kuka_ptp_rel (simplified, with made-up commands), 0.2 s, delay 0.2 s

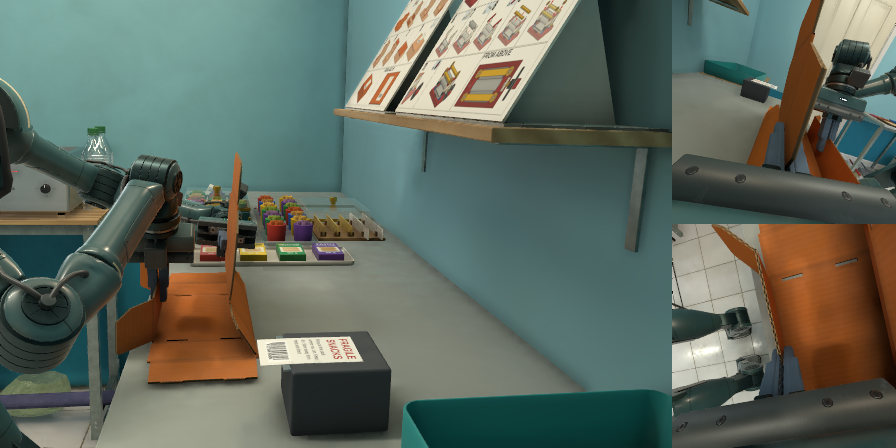R joints 47 21 -53 113 -116 100 -17, 380 -6 43, -2 34 -94, 100 -1 -2, 3. L joints 49 45 -63 80 -22 60 -94, 492 94 100, -1 -100 0, -100 1 10, 3. Torso joints 323. Base. Camera 460 -1040 361, 19 96 -19, 98 -19 4

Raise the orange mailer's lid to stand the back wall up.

R: GRIP(0.1)
L: PTP_REL {A1 2.76, A2 -2.96, A3 -1.56, A4 -6.17, A5 0.24, A6 2.32, A7 6.02}
L: GRIP(0.0)
